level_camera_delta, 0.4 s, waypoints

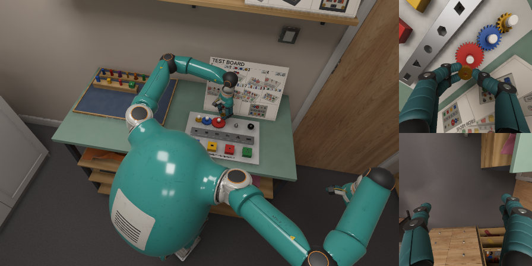R 531 811 288, 0 100 0, 17 0 98, 126, tips 0 -75 146, 12 74 147, -12 74 147. L 174 928 822, 0 100 0, -55 0 84, 17, tips 0 19 145, 12 -15 146, -12 -15 146. Base. Camera 1824, 4 80 60, 100 -5 0

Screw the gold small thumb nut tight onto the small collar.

R500499500500500500500i500500500m500500500 L575521489500467500486t500477490i500519492m500519492 B500500500
